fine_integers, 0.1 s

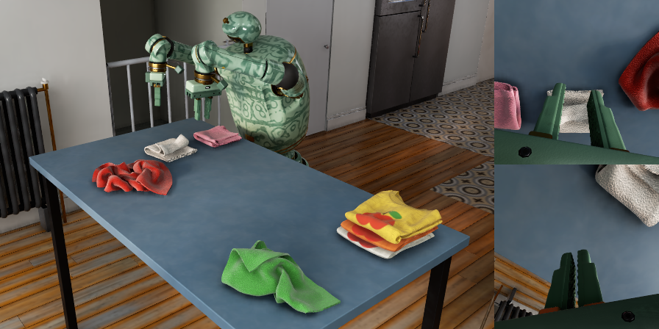R 619 -2 951, 8 1 -100, 60 79 6, 5. L 638 314 983, 3 -11 -99, 99 -10 4, 25. Base. Camera 1630 1733 1553, -59 -70 -40, -77 64 0
61934,-198,95098,9834,29066,568,508,63825,31363,98349,22601,20317,-781,2527,0,0,0

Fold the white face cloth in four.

62696,1873,93403,8119,29146,975,754,63823,31373,98345,22598,20315,-787,2527,-1,6,0
